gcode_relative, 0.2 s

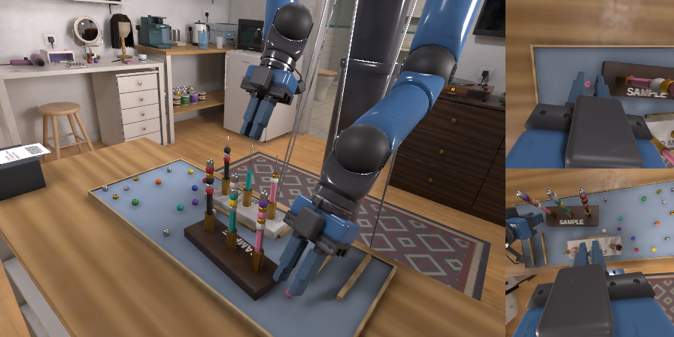R 451 1 201, 50 3 -86, 7 -100 0, 11. L 578 200 47, 49 -10 -87, -19 -98 0, 23. Base. Camera 892 354 404, -71 -55 -45, -64 77 7

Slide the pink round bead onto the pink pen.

T1 G91 G1 X0.2 Y-0.1 Z-2.6 A0.0 B0.0 C0.0 S9.3
